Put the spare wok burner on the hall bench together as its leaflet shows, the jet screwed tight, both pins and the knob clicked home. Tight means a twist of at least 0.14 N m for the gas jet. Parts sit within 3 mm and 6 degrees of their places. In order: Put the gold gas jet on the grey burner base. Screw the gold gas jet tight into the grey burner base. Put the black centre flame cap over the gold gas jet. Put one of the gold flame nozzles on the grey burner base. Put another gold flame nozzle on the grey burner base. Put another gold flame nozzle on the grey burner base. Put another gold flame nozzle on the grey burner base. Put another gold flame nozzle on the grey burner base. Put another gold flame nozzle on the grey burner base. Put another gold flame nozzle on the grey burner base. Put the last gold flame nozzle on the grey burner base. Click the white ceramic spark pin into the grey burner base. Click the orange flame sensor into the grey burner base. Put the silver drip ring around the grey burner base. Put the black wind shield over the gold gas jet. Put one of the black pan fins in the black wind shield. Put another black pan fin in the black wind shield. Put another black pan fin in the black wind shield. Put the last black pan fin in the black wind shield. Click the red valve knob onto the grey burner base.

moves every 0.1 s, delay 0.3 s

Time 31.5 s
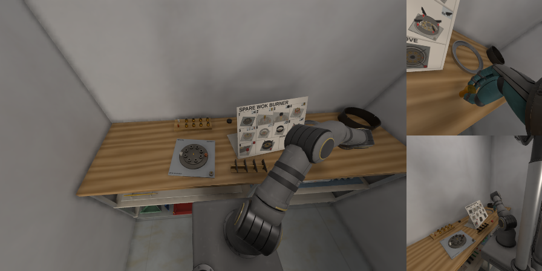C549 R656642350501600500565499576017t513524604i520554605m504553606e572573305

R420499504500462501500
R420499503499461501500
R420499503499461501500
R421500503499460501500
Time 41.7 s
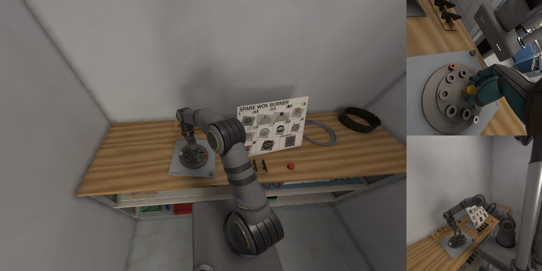C549 R489657356493598519534520408019t513523604i520554606m505555605e518572311

R498499499501559500500
R498499500500570500500i498489497
R498499500500575500500
R498499501500576500500e511481486
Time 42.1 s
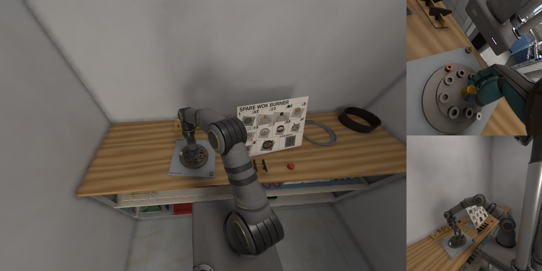C549 R488657356497598521513521403018t513523604i520553605m506555605e518572311

R498499502500576500500
R499499502500576501500
R499499503500576501500
R500499503500576500500
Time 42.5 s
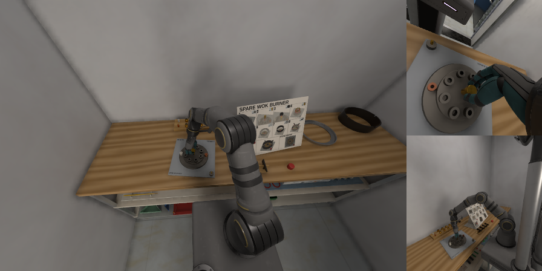C549 R488657356514598516437522425018t513523604i520553605m506554605e522568309

R501499503500576500500
R501499503500576500500
R502499503501576500500
R503499502501576500500e475490467
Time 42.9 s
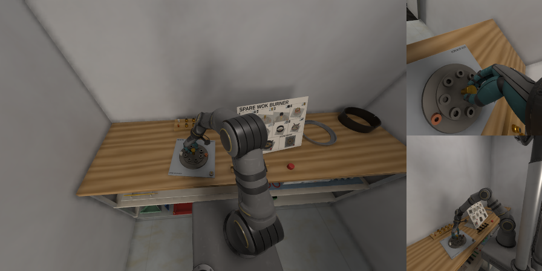C549 R488657356521598500402521498018t513523604i520553605m506554605e525561302

R503500502501576500500
R504500501500576500500
R504500501501576499500
R504499500501576499500
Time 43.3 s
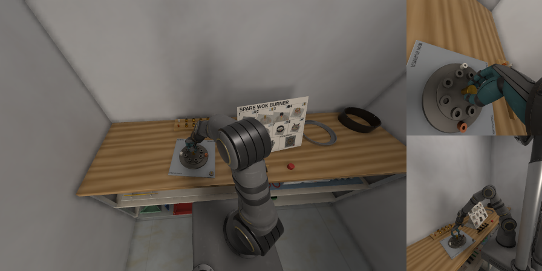C549 R488657357515598484434522572018t512524604i520553605m506555605e522556292

R504499500501577498500
R504498499501577498500
R504499499501577498500
R503499498501576498500e458554495
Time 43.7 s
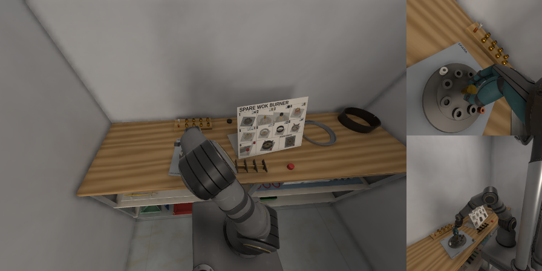C549 R488658357496597478511522597018t513524604i520553606m506555605e505559280

R503499498500576498500
R502499497500576499500
R502499497500576499500
R501499497500576499500
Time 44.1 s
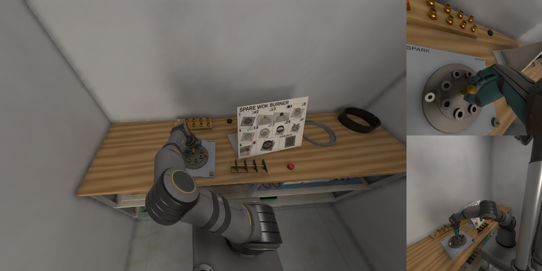C549 R489657357482598488580522555018t513523604i520553606m506554605e487575273

R501499497499561499500
R501499498499539500500
hold
hold
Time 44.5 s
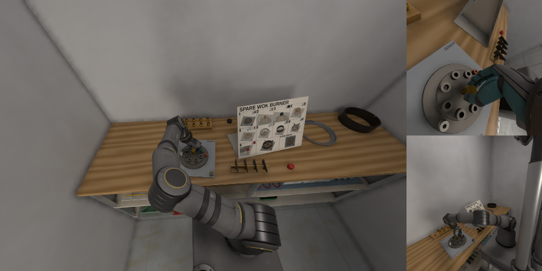C549 R489657357480598506595521476018t513523604i520553606m506555605e482587280

hold
hold
Rt502515496i499493498m499493498
Rt500504499i500498499m500498499
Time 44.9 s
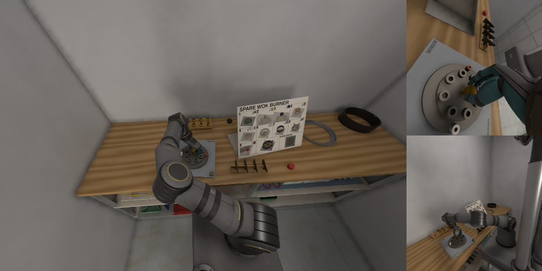C549 R489657356482598510586521454018t513523604i520553605m506554605e482589285

Rt500499500i500501500m500501500
Rt500499500i500502500m500502500
Rt500499500i499502500m500502500
Rt500498500i500502500m500502500
Rt500496500i500504500m500503500
hold
Rt500499500i500504500m500502500
Ri500502500
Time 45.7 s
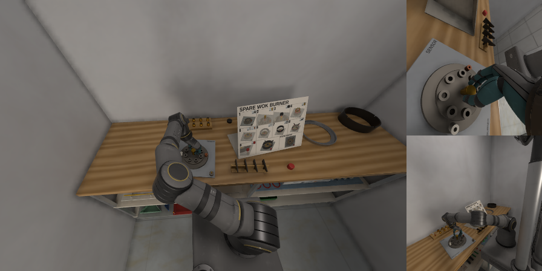C549 R489657356482598510586521454025t513520605i520556606m506557605e482589285

R501500501500495500500e497504496
R501500501500476500500e496498487
R501500502500455500500
R501499502500439500500
R501499502500432500500
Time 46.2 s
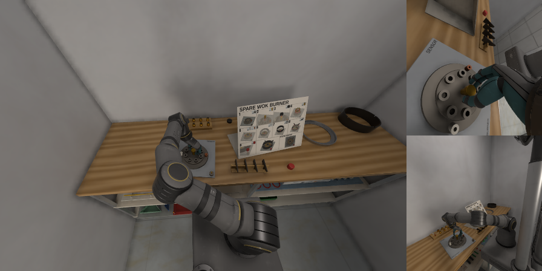C549 R489657356481598509587521455030t513518605i521560606m506560605e482589285

R501499502500429500500
R500499502500429500500e516466477
R500500501500429499500
R499500501501429499500
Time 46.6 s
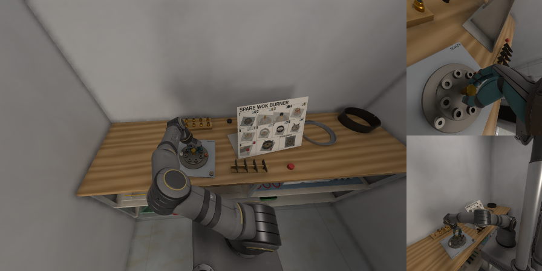C549 R489657357479598498597521509030t513518605i521560606m506560605e482585278

R499500501501429500500
R499500501500429500500
R499500501500429501500
R498499500500429501500
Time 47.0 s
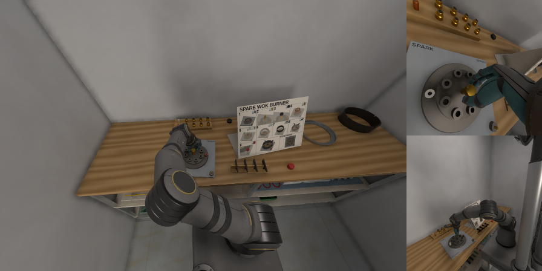C549 R489657357487598483562521576030t513518605i521560606m506560605e489572272

R498497501501429501500
R498495501501429501500
R499495501501429501500e543496532
R499496501500429502500e530503530
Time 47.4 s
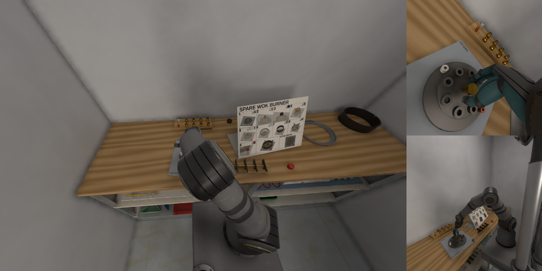C549 R489658356503597478489523597030t513518605i521560606m506560605e507558282

R499497500500429502500
R499499499499429502500
R499499498499429502500
R500500498498429502500
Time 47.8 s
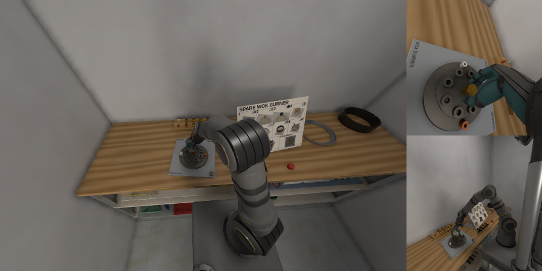C549 R488658356519597487424522561030t513518605i521560606m506560605e522556292

R501500498498429501500
R502500499499429501500
R503500499499429500500e490522521
R503500499499430500500
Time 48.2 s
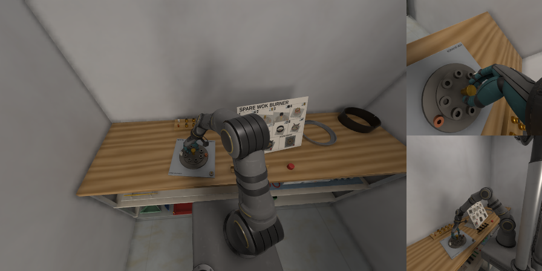C549 R488657356521598504403522488030t513518605i521560606m506560605e525560301

R503500499499430500500
R503500499500430500500
R503500500500430500500
R502499500500435500500
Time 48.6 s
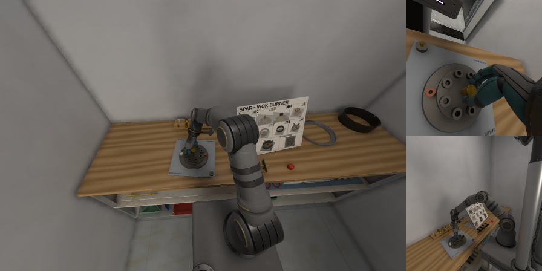C549 R488657356513598517441521422030t513518605i521560606m506560605e523567309

R502499501500454499500
R501499500500475499500
hold
hold
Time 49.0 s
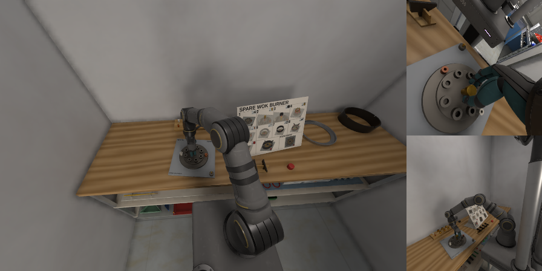C549 R488657356497598521513521403030t513518605i521560606m506560605e520572311

hold
Rt500501500i499498500
Rt500506500i499494500m500495500
hold
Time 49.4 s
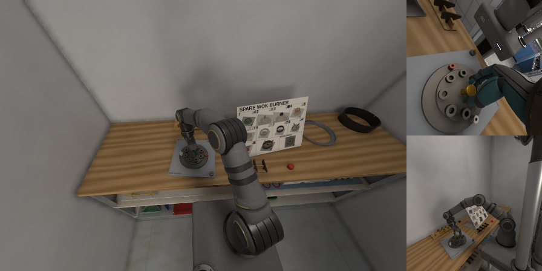C549 R488657356493598520534521408030t513518605i521560606m506560605e518572311

Rt500505500i500494500m500495500
Rt500500499i500498500m500495500
Rt500506498i500496499m499498499
Rt501514496i499493498m499495498
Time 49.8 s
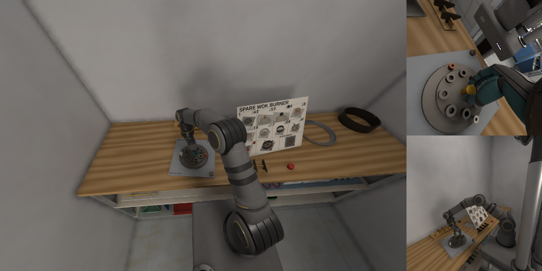C549 R488657356493598520534521408022t513522605i520556606m506556605e518572311

R501500501t502521493i499490496m499492496
Rt502521493
R501500500500515501500i498489497m500492497
R500499500500538501500t502520494m500492497e505497500
R500499500500559501500
R499499500500571500500
R498500501500576500500
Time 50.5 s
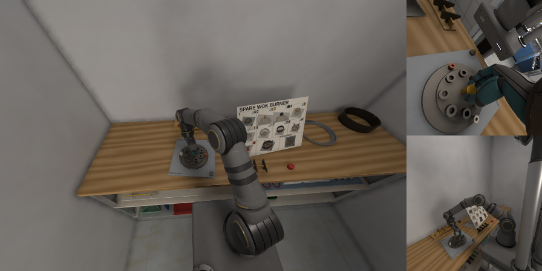C549 R488657356494598520531521407018t513524604i520554605m505554605e519572311

R498500501500578500500
R499500502500578500500
R499500502500578501500e507477477
R500500503500578501500
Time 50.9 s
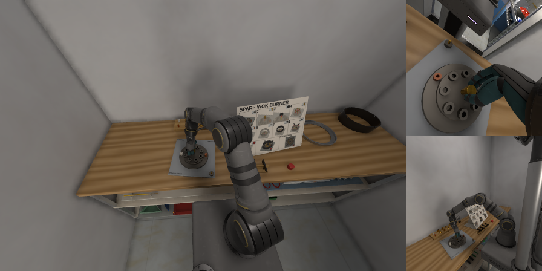C549 R488658356508598520464521409018t511523604i520554606m505554605e522569310

R500500503500578501500
R501500503500578500500
R502500503500577500500
R503500502500577500500
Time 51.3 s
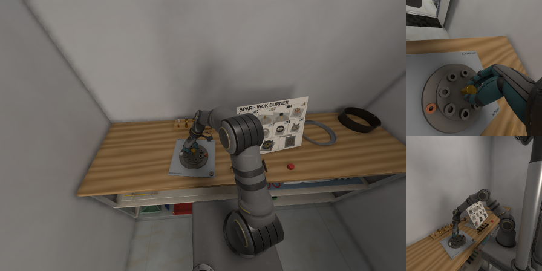C549 R488658356520598507407521469018t512523604i520554606m505554605e525562304

R503500502501577500500t505520493i499489496
R503501501500577500500
R503501501500577499500e443510459
R503501500501577499500
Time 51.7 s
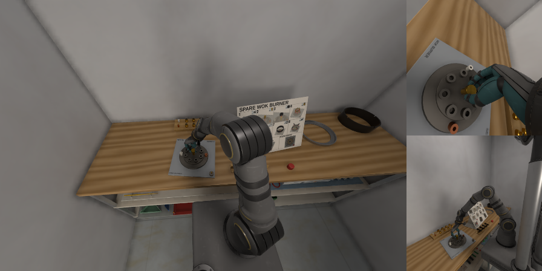C549 R488658357518598488417522551018t512524604i520554606m505554605e524557294

R503500500501577498500
R503499500502578498500
R503499500502578498500
R502499499501578498500
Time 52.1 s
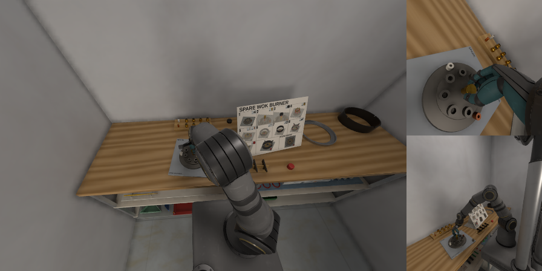C549 R488658357502597477485523596018t513524604i521554605m505554604e509558283

R502499499501577498500
R502499499500577498500
R502500499499578498500e481542524
R501500498499578499500
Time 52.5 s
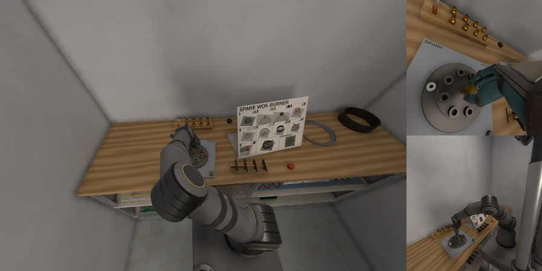C549 R489657357485598484564522574018t513523604i521554605m505553604e489571273

R501500498499578499500
R501500498499577499500
R500500498498577499500
R500500499498562500500e508512530
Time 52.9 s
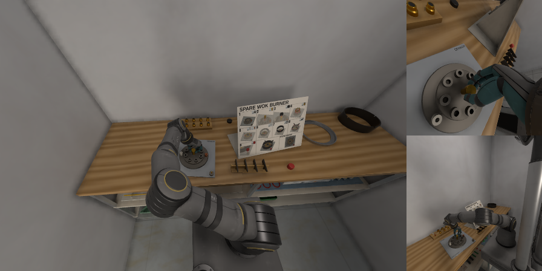C549 R489658357478598501598522499018t512523604i521554605m505554605e482585279

R501500500498539500500
hold
R502500500499506500500
hold
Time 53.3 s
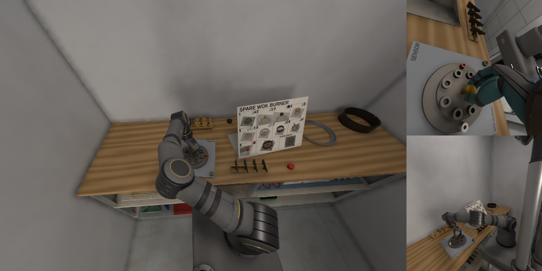C549 R489658356486598517565522427018t512524604i521554605m505554605e484590290

Rt505520493i497488496
Rt504514496i498492497m500495498
Rt501504499i499498499m500498499
Rt500499500i501500500m500501500
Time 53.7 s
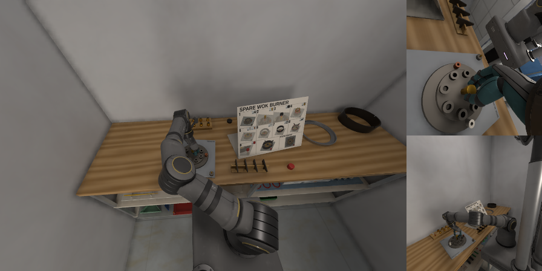C549 R489658356489598518552521417018t512524604i521554605m505554605e484591292

Rt500499500i501501500m500501500
Rt500499500i500502500m500502500
Rt500498500i500503500m500502500
Rt500497500i500504500m500504500
Rt501497500
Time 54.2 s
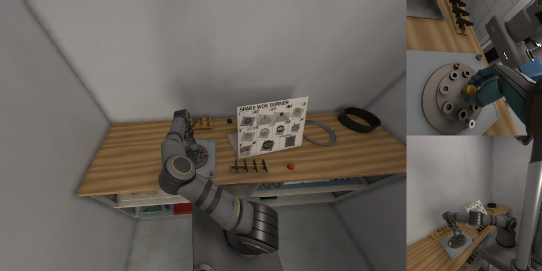C549 R489658356489598518552521417022t512521604i521555605m505556605e484591292

Ri500502500m500502500
Rt501499500i499501500
R501499500500495500500
R501499501500476500500
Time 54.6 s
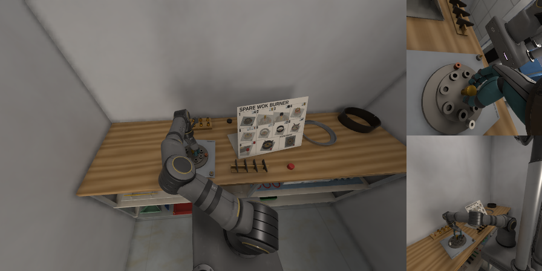C549 R489658356489598518552521417029t512518604i521559605m505559605e484592292

R502499501500455500500t500501500m500501500
R502499502500439500500e492491472
R502499502500431500500
R502499502500429500500
R501499502500429500500
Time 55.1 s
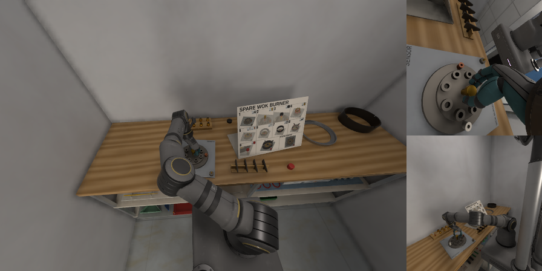C549 R489658356485598515568521430029t513518604i520560605m505560605e483591289

R501500502500429499500e505475469
R500500502500429499500
R500500502500428499500
R499499501500428500500
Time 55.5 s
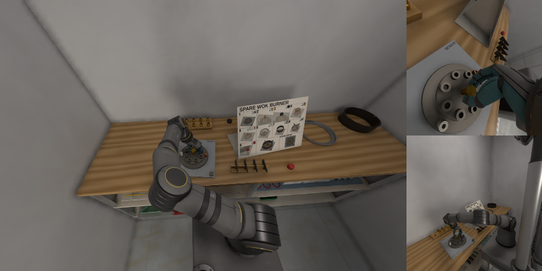C549 R489658357478598501598522497029t513519604i520560605m505560605e482585279

R499500501500429500500
R499500501501429500500
R499500501500429500500
R498500500500429501500
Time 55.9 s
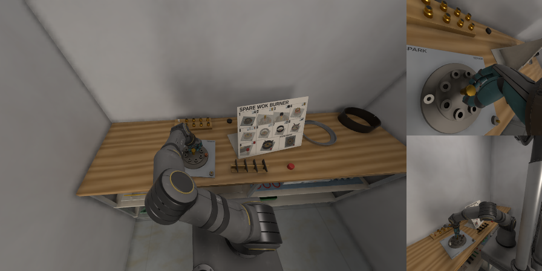C549 R489658357485598485570522568029t513519604i520560605m505560605e487574273

R498498500500429501500
R498496501501429502500
R499495502502429502500e551492534
R499495501501429502500
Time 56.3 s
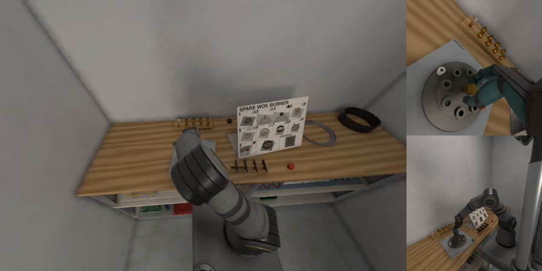C549 R489659356501597477501523597029t513519604i520560605m505560605e504560280

R498496500500428502500
R499498499499428502500
R499499499499428502500
R500500498499429502500
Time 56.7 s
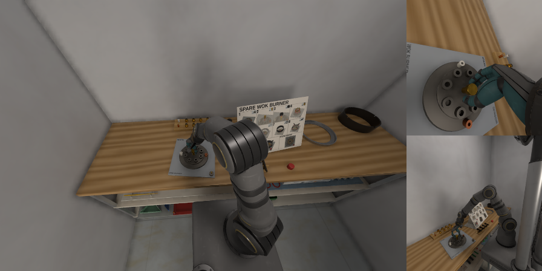C549 R489658356516598485431522569029t513519604i520560605m505560605e521556291

R501500498498429501500
R502500498499429501500e495522526
R503500499499429501500
R502500499499429501500
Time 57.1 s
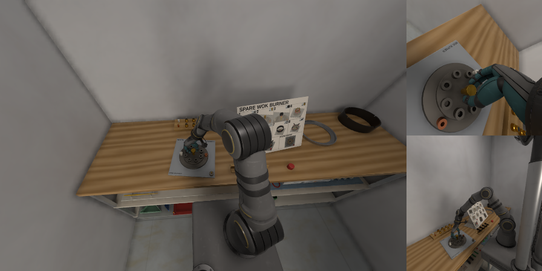C549 R488657356522598501402522499029t513519604i520560605m505560605e526560301

R503500499499430500500
R503500499500430500500
R503500499500430500500
R503499500500434500500
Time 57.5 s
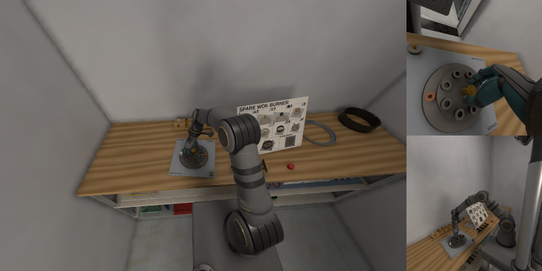C549 R488658356514598516433521429029t513519604i520560605m505560605e524566308

R502499500500453499500
hold
hold
R501500501500498500500
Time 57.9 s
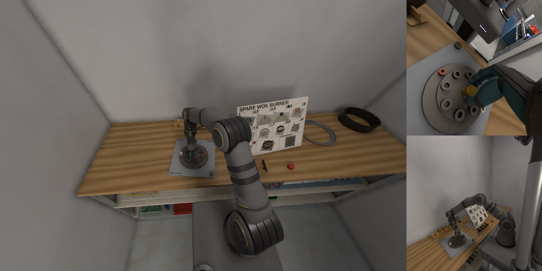C549 R489658356499598521503521402029t513519604i520560605m505560605e521571312

hold
hold
hold
Rt500505500i500495500m500496500
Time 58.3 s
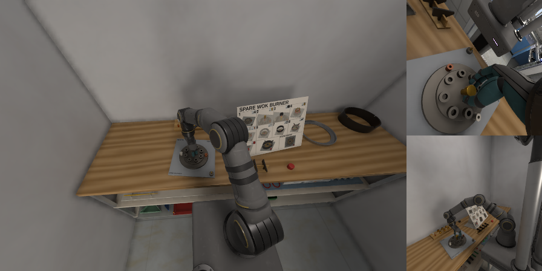C549 R489657356495598520524521405029t513519604i520560605m505560605e519572312

hold
Ri500495500m500496500
Rt500499500i500495500m500496500
Rt500500499i500499500m501500500
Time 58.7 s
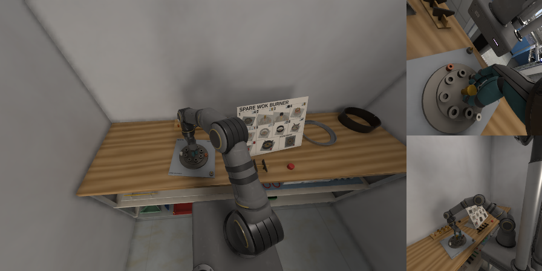C549 R489658356495598520524521405025t513521604i520557605m505559605e520572312

Rt501509498i499497499m500498499
Rt501517496i498494498m500495498
Rt502521494i498491497m500491497
R500499499500515500500i499490497e499498498
R499499499500538500500i499489497m500490497
R498499499500559500500
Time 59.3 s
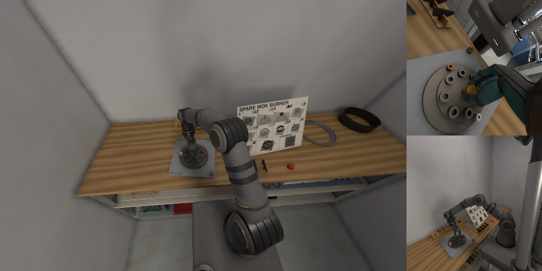C549 R489658356495598520524521405020t513523604i520555605m505556605e520572312

R498499500500570500500t502520493
R498499500500574500500
R498499501500576500500
R498499502500576501500
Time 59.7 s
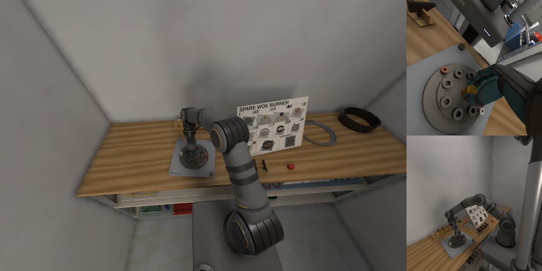C549 R488658356502598521493521402018t513524604i521554605m506555605e520571311

R499499502500576501500e506477476
R499500503500576500500
R500500503500576500500
R501500503500576500500
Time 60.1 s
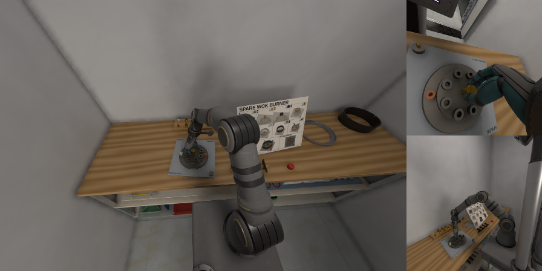C549 R488658356517598513423521440018t513524604i521553605m506555605e525565307

R502500503500576500500
R502500503500576500500
R503500502501576500500
R503501502501576500500
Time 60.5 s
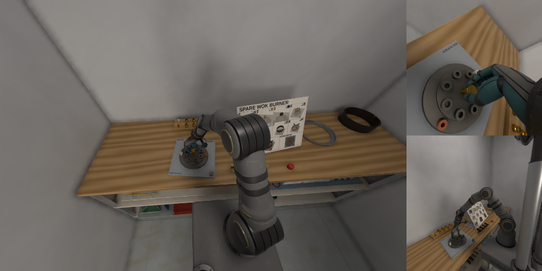C549 R488658356521598496404521518018t512523604i521553605m506555605e525559299

R504501501501576499500e440512459
R504500501501576499500e430524456
R504499501501576498500e427537457
R504499500501576498500e432547464
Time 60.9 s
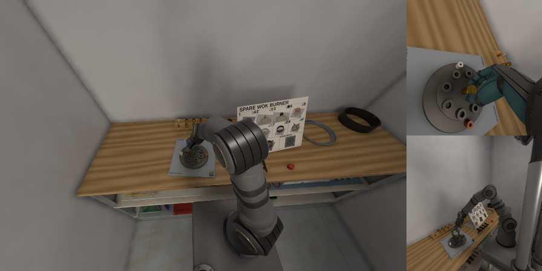C549 R488658357510598481451522584018t512524604i521554605m506555605e518555289

R504499499501577498500t503520493m499491496
R504499499501577498500
R503499498500577498500
R503500498500576499500
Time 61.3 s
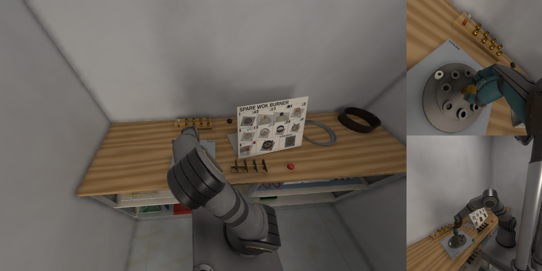C549 R488658357492597479530522593018t513524604i521554605m506555605e497564276

R502500498500576499500
R502500497499576499500
R501500497499576499500
R501500497499576500500e503521537
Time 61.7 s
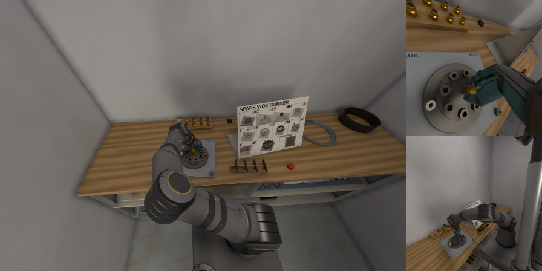C549 R489658357480598492590522538018t513524604i521554605m505555605e484580274

R500500497499576500500
R500500498498562500500
R500500498498539500500
hold
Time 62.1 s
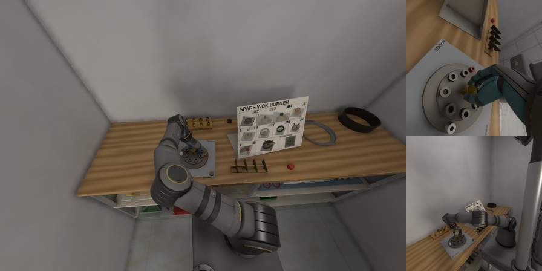C549 R489658357481598511588522457018t513524604i521554605m505555605e482588285

hold
hold
hold
Rt502514496i498493498m500495498
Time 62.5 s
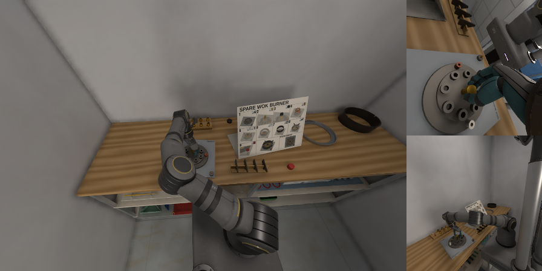C549 R489658356489598518553521418018t513524604i521553605m505555604e484591292

Rt501504499i499498499m500498499
Rt500499500i500501500m500501500
Rt500499500i500502500m500501500
Rt500499500i500502500m500502500
Rt500499500i500503500m500503500
Rt500497500i500504500m500504500
Rm500501500
hold
